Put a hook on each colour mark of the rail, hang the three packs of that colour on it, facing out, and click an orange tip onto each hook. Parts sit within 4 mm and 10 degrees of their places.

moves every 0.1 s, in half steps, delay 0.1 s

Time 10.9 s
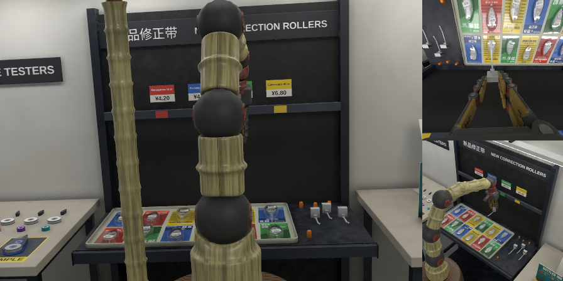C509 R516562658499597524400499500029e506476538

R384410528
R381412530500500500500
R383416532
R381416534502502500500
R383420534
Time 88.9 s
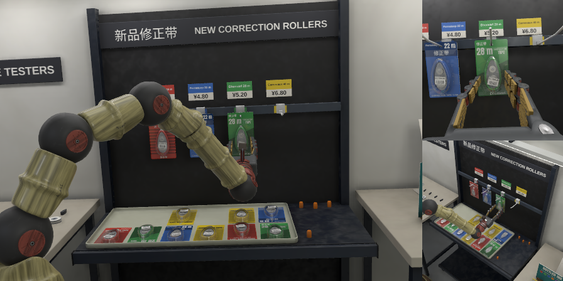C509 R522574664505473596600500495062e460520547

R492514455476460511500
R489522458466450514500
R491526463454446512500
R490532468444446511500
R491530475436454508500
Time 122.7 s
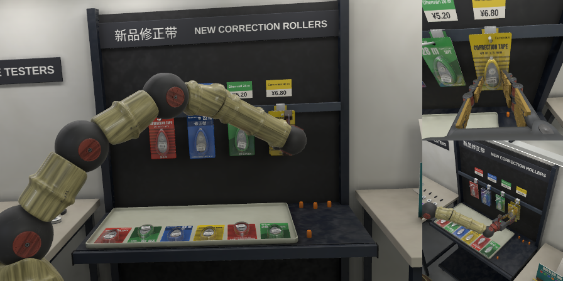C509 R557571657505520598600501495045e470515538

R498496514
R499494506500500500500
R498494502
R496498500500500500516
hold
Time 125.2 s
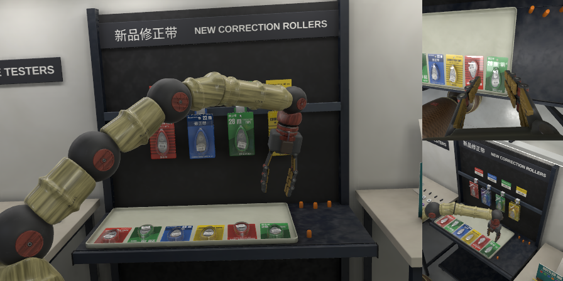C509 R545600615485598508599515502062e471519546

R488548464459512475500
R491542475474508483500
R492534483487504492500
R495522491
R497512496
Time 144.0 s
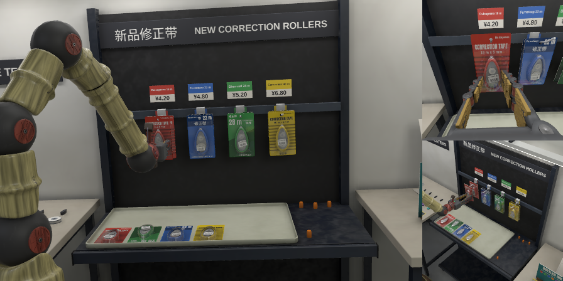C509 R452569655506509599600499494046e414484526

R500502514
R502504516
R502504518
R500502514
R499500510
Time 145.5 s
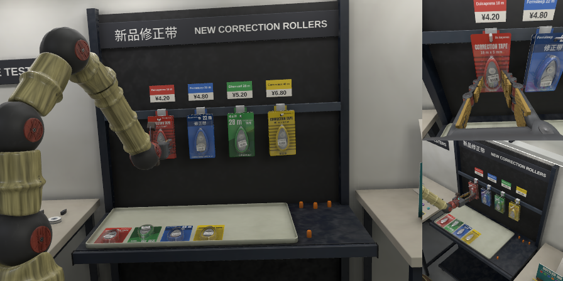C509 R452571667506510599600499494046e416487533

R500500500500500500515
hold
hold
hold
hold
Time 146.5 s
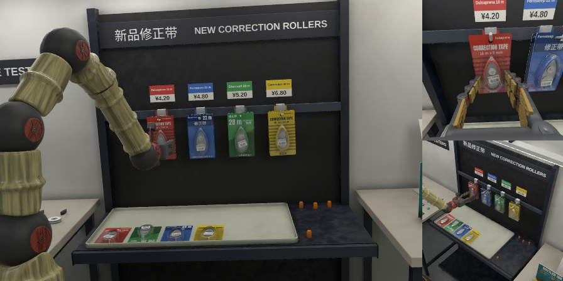C509 R452571667507510599600499494061e416487534

R497496463500498498500
R496500453497488490500
R494506451493476477500
R492514451487462462500
R490520450486450452500
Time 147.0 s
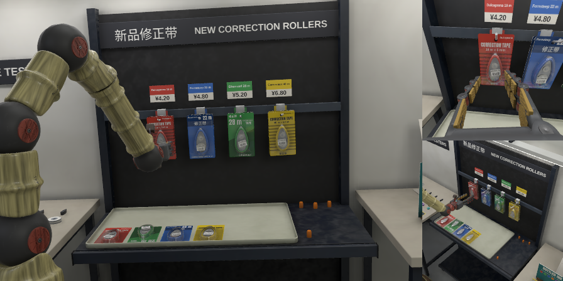C509 R451573657497513599599488505061e417485529

R488526450485444446500
R488528452485442444500
R487526458487442442500
R487526460489442440500
R487528462489442440500
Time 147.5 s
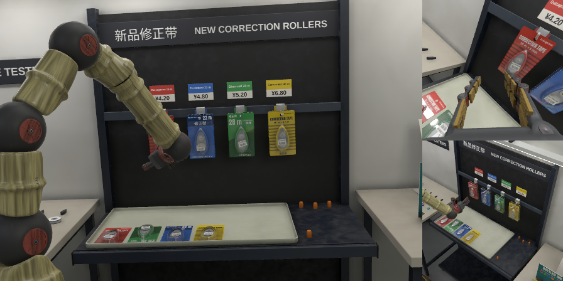C509 R448579646462534586569449551061e424485526

R486528464491440440500
R486526466493440441500
R488526466493440441500
R488526466493442441500
R488528468495442441500
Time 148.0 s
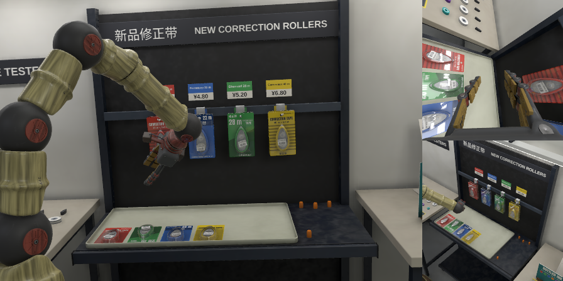C509 R445587637449563559503433574061e425484528

R488528470497440443500
R490528470497440443500
R490530470497440443500
R490530470497440445500
R490532470497440445500
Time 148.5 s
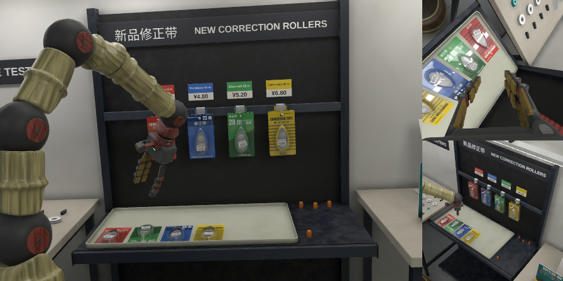C509 R443595630463587533435450558061e420483529

R491532473497440445500
R491534475496444449500
R493532479496450455500
R494532481497458463500
R496530487498466471500
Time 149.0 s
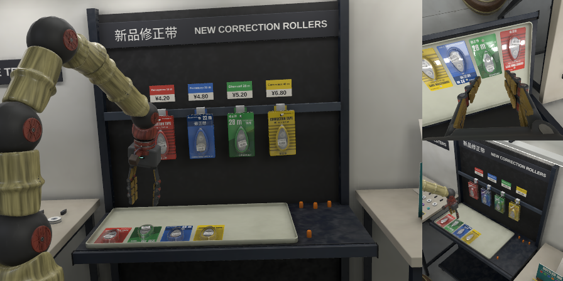C509 R441605624492598519402489517061e411481528

R497530490498480484500
R499528494499492492500
R499522496
R498512498
R498502498500500500500
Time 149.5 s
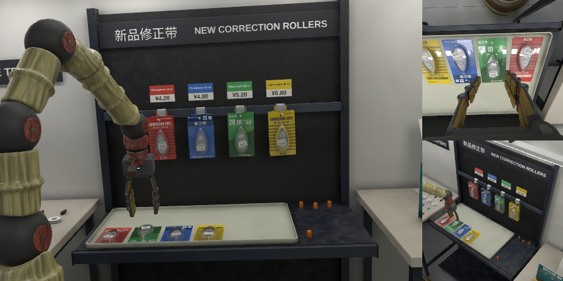C509 R440612622500598517400500504061e410482530

hold
hold
R500516502
R499534506
R499552510
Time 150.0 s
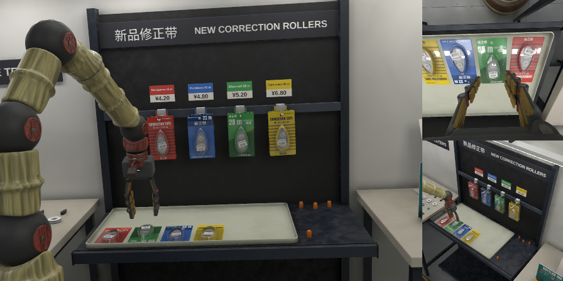C509 R440615623500598517400500504061e410483531

R499554508
R500546504
R500532502
R500516500
R500510498500498500482
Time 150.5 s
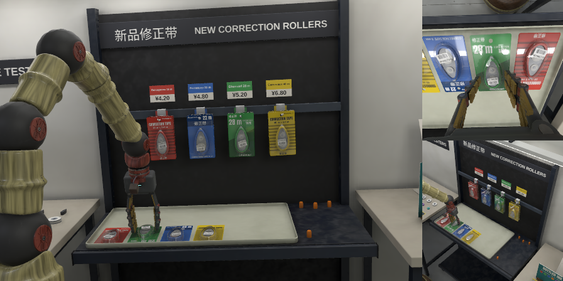C509 R440627625500599517400500504061e412487538

hold
R500500498500500500500
hold
hold
hold
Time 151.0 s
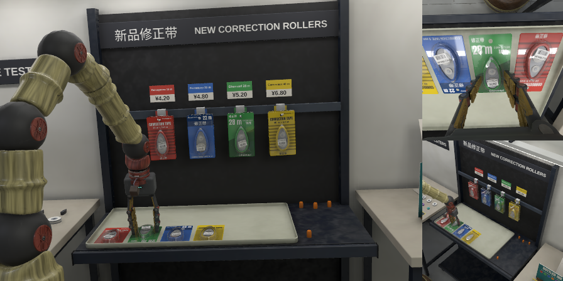C509 R440628625500599517400500504054e413488539

hold
hold
R500496498
R500482498
R502466498500504502500
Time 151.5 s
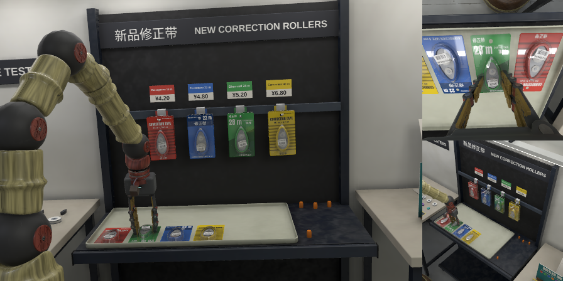C509 R440627624500599517400499504046e413488539

R506452501501518510500
R512448499500534518500
R526446501501552528500
R540446503502564536500
R554450505501570540500
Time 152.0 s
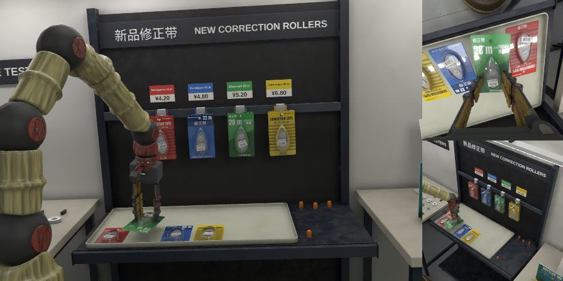C509 R443616625490598518406485531046e414485535

R560454505503570543500
R564462506503570545500
R566462506503570545500
R568464506504570547500
R570466507506568547500
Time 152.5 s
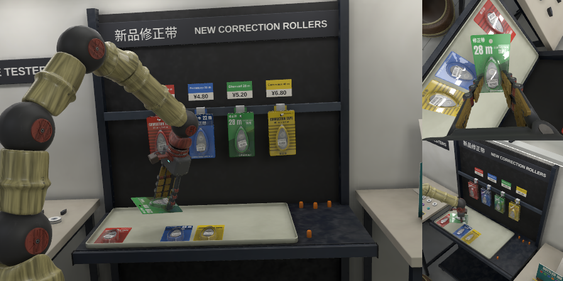C509 R459605627469589533454456577046e425487533

R572470507506566547500
R573470509508566549500
R573470509510566550500
R575468509512564550500
R575468511514562552500
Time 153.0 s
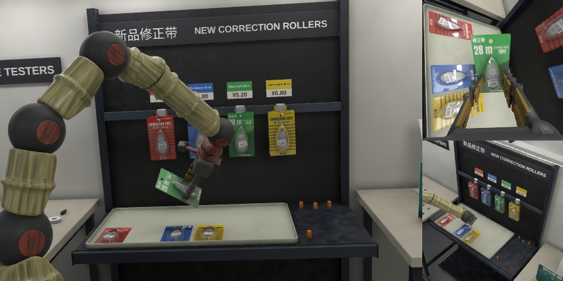C509 R479598630461570560526446580046e438490531

R577468512518562553500
R579470512520560553500
R581468514524560553500
R583466516526558554500
R582464518528556552500
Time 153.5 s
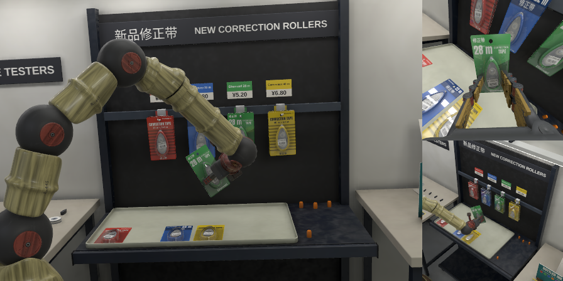C509 R500591634474541587583464542046e448495528

R576464522530552548500
R568464523529546542500
R553466525526536533500
R539466525521528525500
R525472525512516514500
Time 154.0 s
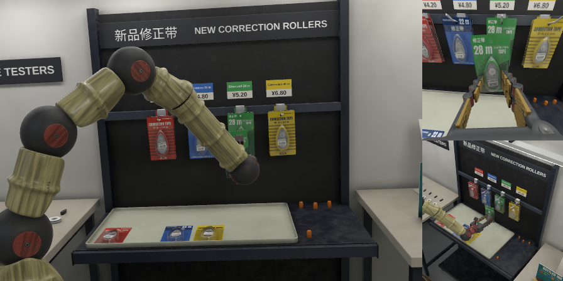C509 R518582640501514599600495500046e453500529

R513474524505508505500
R504480519502502500500
R499486510
R498492504
hold
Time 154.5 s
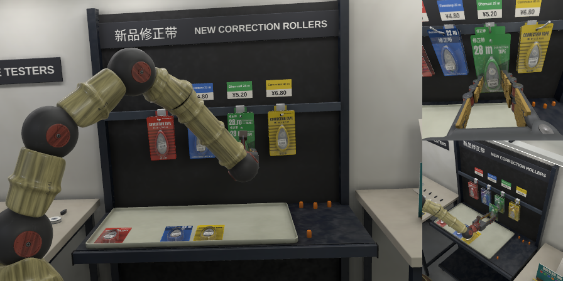C509 R522578644505510599600500495046e453500531

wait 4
R496494498
R494494497
hold
hold
R498496500
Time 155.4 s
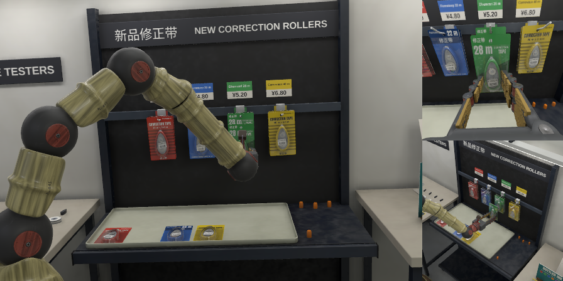C509 R521578644505510599600500494046e452500531

R498494500
R498480500
R498462500
R497450508500502500500
R496454514
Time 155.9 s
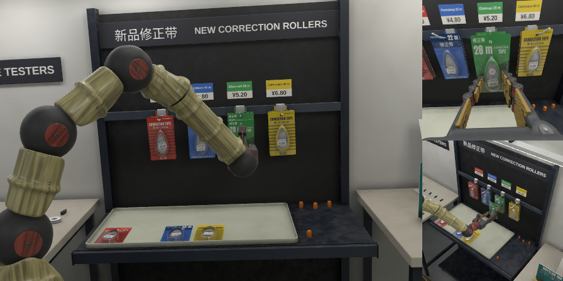C509 R521574645506510599600500494046e451499530

R498470518
R500486518
R500496516
R498496514
R499496512
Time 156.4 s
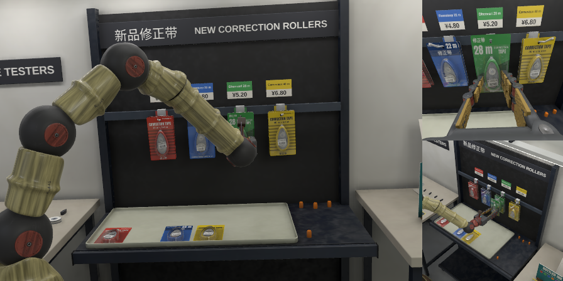C509 R521569650506511599600500494046e449497531

R499496512
R498500514
R498500514
R498502516
R498502518
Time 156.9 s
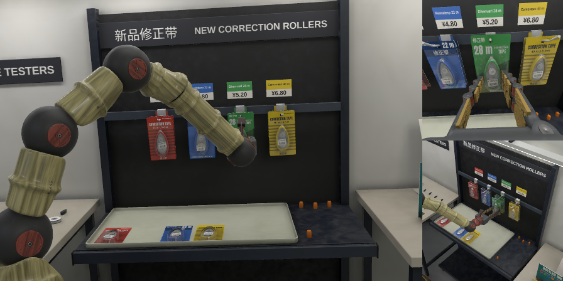C509 R522570654506511599600500494046e450499533

R498502516
R499500510
hold
hold
Re513496512
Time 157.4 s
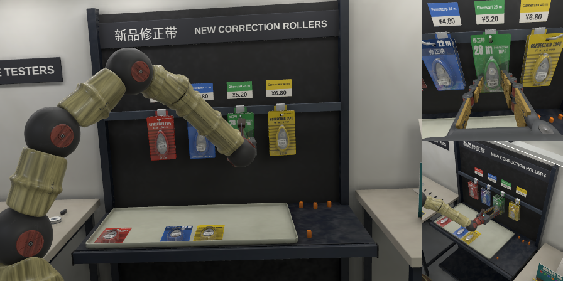C509 R522571657506510599600500494046e451500535

hold
hold
hold
R498494504
R497496508
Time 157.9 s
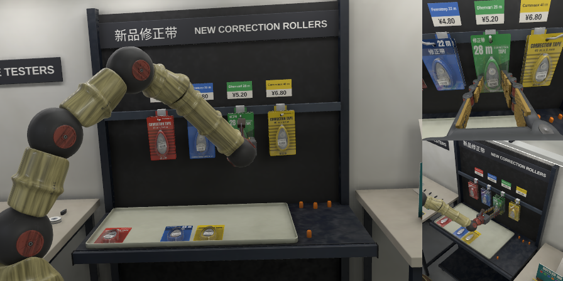C509 R522571657506510599600500494046e451499536

R499496508
R498496504
R498496500
R496500500500500500516
hold
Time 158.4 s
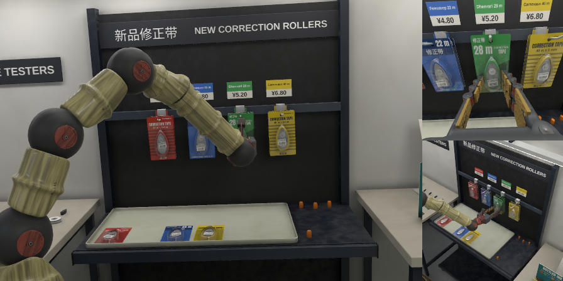C509 R522571658506511599600500494046e451500537

hold
hold
hold
hold
R498496498
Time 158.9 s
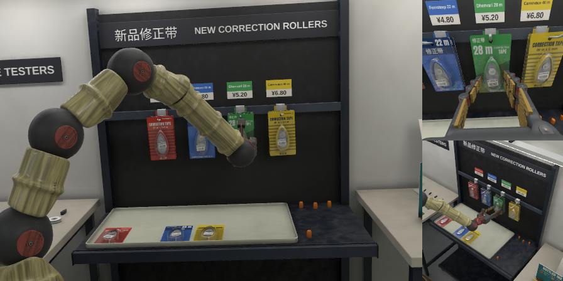C509 R522572659506511599600500494062e452500537

hold
R499496496
R497494479
R495494461500498500500
R491500446493488505500
R483512439482474514500
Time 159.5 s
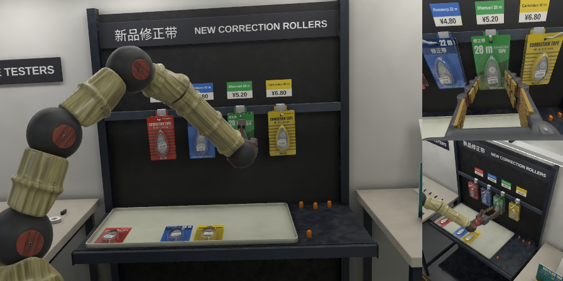C509 R521571654505511599600501495062e451499535

R474526436467460522500
R462536431454452527500
R454540432442452525500
R450544435433456522500
R449546439424464515500
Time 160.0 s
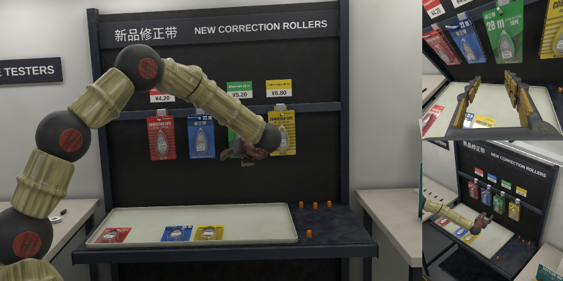C509 R513580637467542585594524525062e457499530

R451548441419472506500
R451546443416482496500
R450546447417490486500
R450548447419500474500
R454550450424506464500
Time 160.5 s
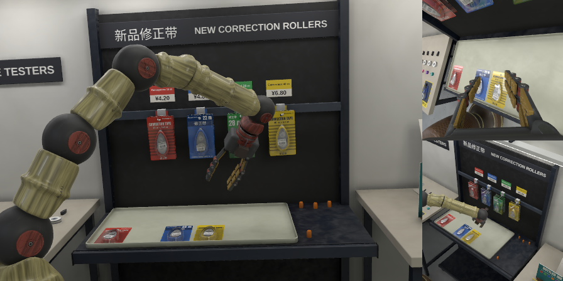C509 R501593623457584532590540516062e454498537

R458550452433510457500
R465548459443510455500
R472546466457510456500
R477542475470508462500
R482540480483506476500
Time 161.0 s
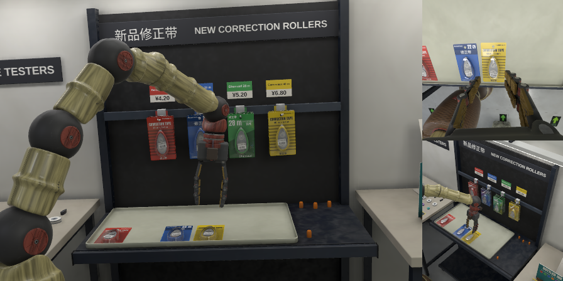C509 R493606613492599488600508494062e439494545

R490532487491502489500
R495522491
R497512496
R496504498
hold
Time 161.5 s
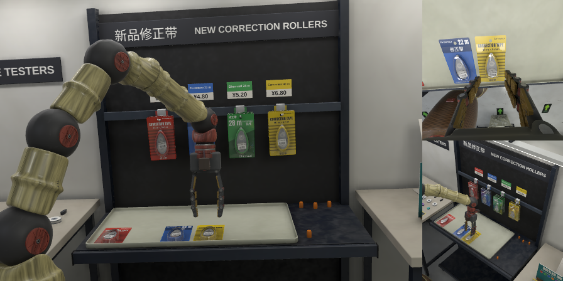C509 R491613611499598482600500492062e436494547

hold
hold
R498514500
R498532500
R496550498
R498552498500502500500
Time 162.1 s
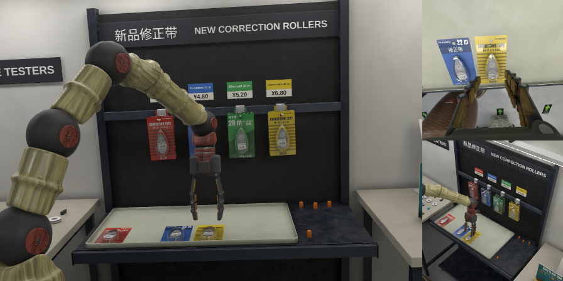C509 R491616611499598482600500492062e437496549

R497544496
R499530496
R499516496
R499508496500500498481
hold
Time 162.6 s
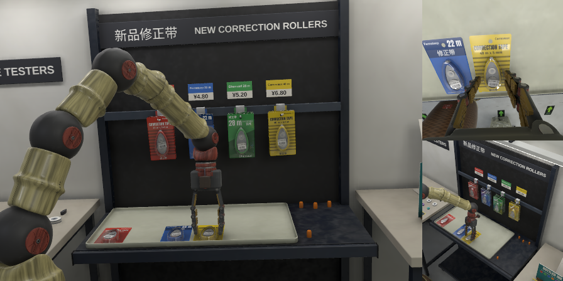C509 R491627610498598482600500491062e439500552

hold
R498496500
hold
hold
hold
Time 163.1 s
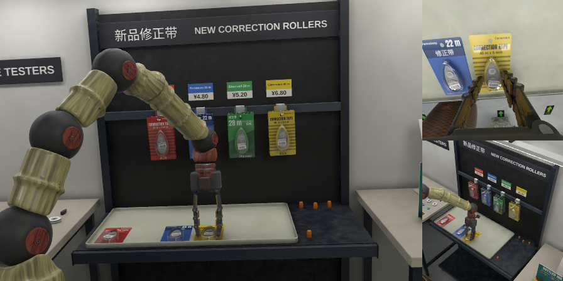C509 R491627610499598482600499491049e439500552

hold
R498494498
R498480498
R498464498503498504500
R506444503512498514500
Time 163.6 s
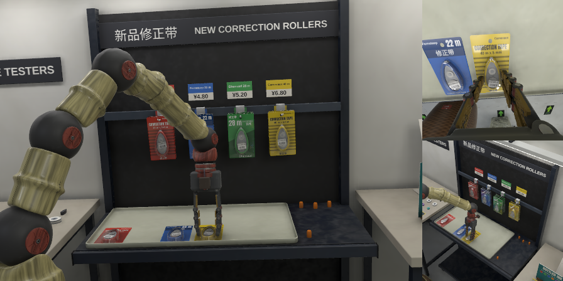C509 R491627610499598482600499491046e439499551

R519432506521498527500
R544424516537498539500
R566426522551496545500
R585430529566496540500
R595438534574498533500
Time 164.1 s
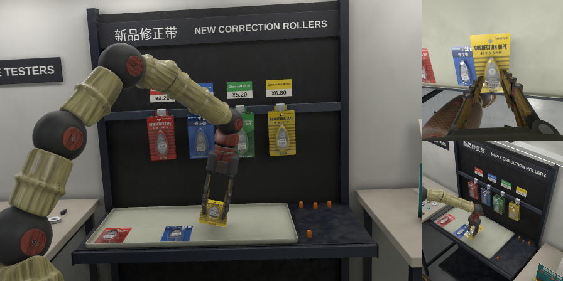C509 R498611613475597505597525497046e448498543

R598444536580502522500
R600448537581508510500
R600448539583514500500
R602450539582520490500
R604452539577528481500
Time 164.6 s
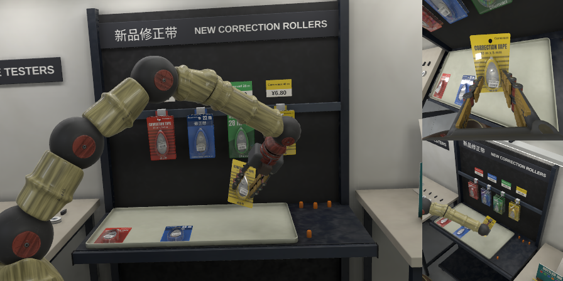C509 R523597623461567563591537518046e466506532

R602452541571532477500
R594450542564536474500
R583454543554536472500
R566456538539534475500
R548460536529528481500
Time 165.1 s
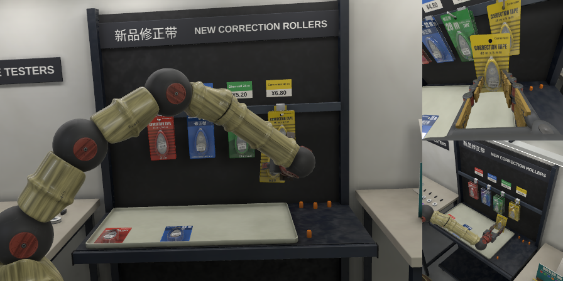C509 R548585634491523597599509507046e473513528

R530466532516518488500
R515474528507508495500
R506482519
R501488508
R498492502
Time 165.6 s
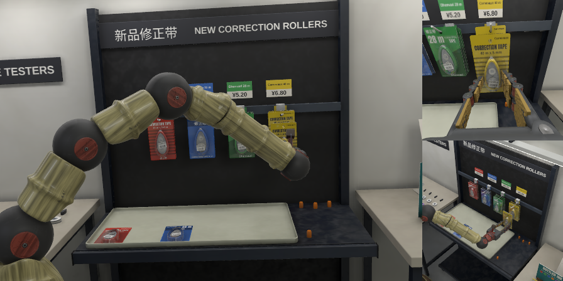C509 R556579642505511599600500495046e472515532

Re511502505
hold
hold
R498480500502500500500
R498462502
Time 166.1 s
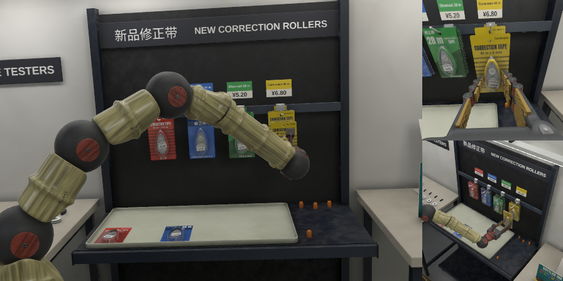C509 R556578643506511599600500494046e473515532

R497450510502500502500
R496456516502500502500
R498472520502500502500
R500488518
R500494516
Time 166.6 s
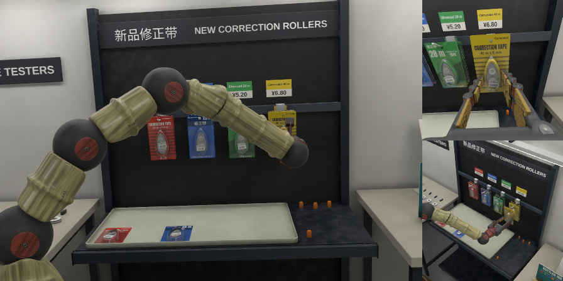C509 R556570646505509599600502494046e471512533

R499496512
R499494512
R499496512
R498498514
R498502514
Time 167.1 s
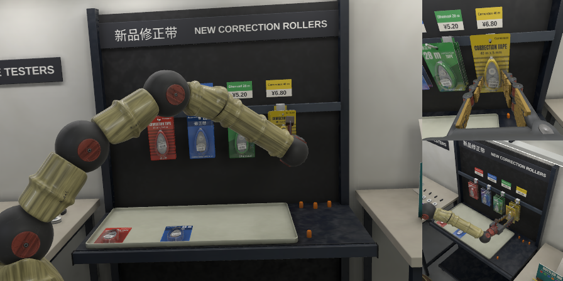C509 R557570650505509599600502494046e471514535

R498504516
R498502518
R498500514
R497500508
R498498502
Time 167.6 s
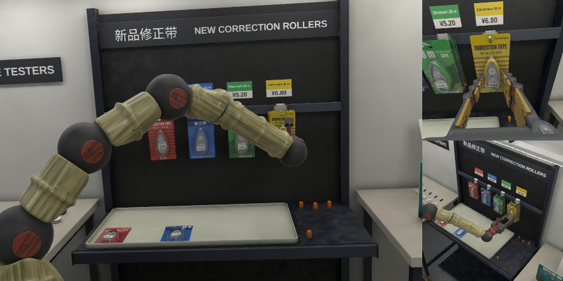C509 R557571655505509599600502494046e472516537

hold
hold
R498496504
R497496508
R497496510498500500500
